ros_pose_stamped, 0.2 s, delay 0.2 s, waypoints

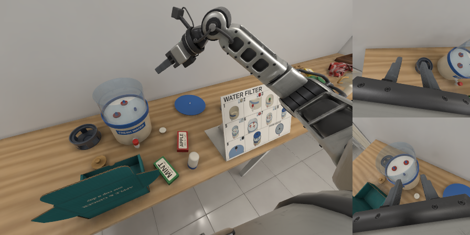R 559 -106 365, 49 58 -65, 77 -64 0, 43. L 515 459 363, 74 -13 -65, -17 -98 0, 43. Base. Camera 118 -23 577, 66 -20 -73, -29 -96 0
right_pose: {position: {x: 0.5589, y: -0.1061, z: 0.3647}, orientation: {x: -0.824, y: -0.384, z: -0.378, w: 0.177}}
right_gripper: {position: 0.0426}
left_pose: {position: {x: 0.5150, y: 0.4588, z: 0.3628}, orientation: {x: 0.906, y: -0.079, z: 0.414, w: 0.037}}
left_gripper: {position: 0.0425}
base: {forward: 0.0000, left: 0.0000, turn_left: 0.000}

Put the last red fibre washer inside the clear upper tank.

right_pose: {position: {x: 0.5576, y: -0.1075, z: 0.3651}, orientation: {x: -0.823, y: -0.386, z: -0.377, w: 0.177}}
left_pose: {position: {x: 0.5156, y: 0.4569, z: 0.3630}, orientation: {x: 0.906, y: -0.079, z: 0.415, w: 0.037}}
base: {forward: -0.1372, left: 0.0226, turn_left: -0.328}
